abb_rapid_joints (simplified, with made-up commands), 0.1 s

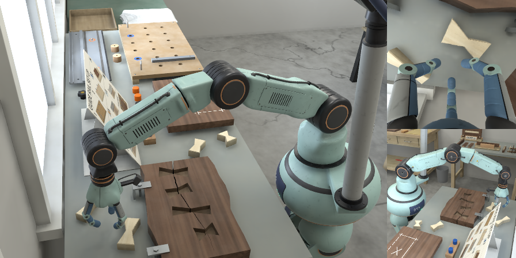R joints -29 54 52 -5 66 -60, 570 322 62, 0 0 -100, 0 100 0, 46, tips 0 -32 146, 26 15 146, -26 15 146. Torso joints 269. Base. Camera 297 1058 916, 5 -81 -58, -100 -9 3
MoveAbsJ [-28.9,54.4,52.3,-4.6,66.4,-59.6], v10, fine, tool0;
g_MoveTo 45.5;
Set_thumb [0.0,-32.2,145.9];
Set_index [25.9,15.2,145.7];
Set_middle [-25.9,15.2,145.7];
Set_torso [269.3];
Set_base [0.0,0.0,0.0];

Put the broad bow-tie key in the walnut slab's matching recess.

MoveAbsJ [-29.1,47.0,64.8,-4.8,61.3,-59.8], v500, fine, tool0;
g_MoveTo 51.7;
Set_thumb [0.0,-33.7,146.2];
Set_index [29.7,17.0,146.8];
Set_middle [-29.7,17.0,146.8];
Set_base [-0.1,0.0,0.0];
